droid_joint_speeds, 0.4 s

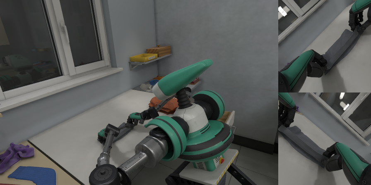R joints 113 27 -98 126 25 -82 93, 527 59 811, 41 11 -91, 87 24 42, 0, tips 16 45 122, 21 58 125, 4 55 124, -13 55 122, -28 56 109. L joints 110 97 -91 141 55 -48 45, 503 265 809, 24 -4 -97, -95 20 -25, 0, tips 14 -51 120, 23 -56 125, 4 -50 122, -13 -52 121, -28 -56 110. Torso joints 87. Base. Camera -306 691 1442, 70 -62 -35, -69 -72 -9

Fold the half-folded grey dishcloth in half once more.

[0.00, 0.00, 0.00, 0.00, 0.00, 0.00, 0.00, 0.78, -0.002, -0.020, 0.004, 0.001, 0.015, 0.003, 0.000, 0.011, 0.001, 0.002, 0.012, -0.003, 0.001, 0.008, 0.000, 0.00, 0.00, 0.00, 0.00, 0.00, 0.00, 0.00, 0.76, -0.001, 0.026, 0.002, -0.002, -0.016, 0.001, 0.002, -0.007, -0.001, 0.000, -0.011, -0.001, 0.000, -0.010, 0.000, 0.000, 0.000, 0.000, 0.000]
